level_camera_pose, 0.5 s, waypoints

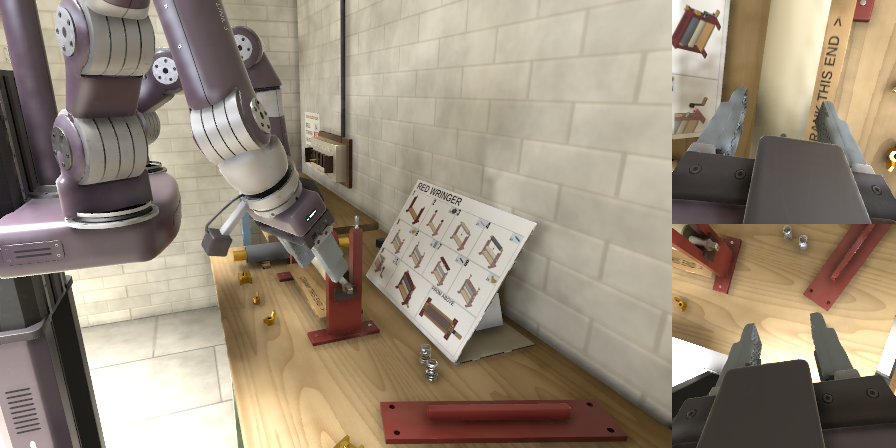R -22 223 530, 38 83 40, 71 2 -70, 52. L -41 372 934, 43 85 -30, -89 34 -30, 72. Base. Camera 499, 0 30 95, 100 1 0
R494556383538583540571502430052 L490593483543585470411534470072 B500500500

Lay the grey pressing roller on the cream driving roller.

R494556382538583540571502430052 L474582485544586476416530454072
